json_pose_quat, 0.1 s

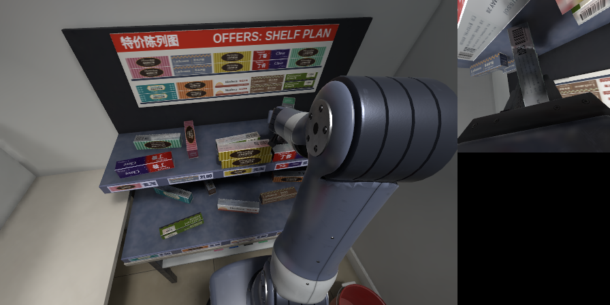R 572 -181 417, 73 -45 -52, 48 87 -7, 41. Base. Head -10 46. Camera 20 140 840, 69 -12 -72, -17 -99 0
{"arm": {"position": [0.572, -0.181, 0.417], "rotation": [0.467, 0.200, 0.848, -0.153], "gripper": 0.041}, "base": [0.000, 0.000, 0.000], "head": [-0.170, 0.799]}

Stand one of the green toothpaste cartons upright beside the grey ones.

{"arm": {"position": [0.573, -0.192, 0.431], "rotation": [0.441, 0.153, 0.864, -0.190], "gripper": 0.031}}
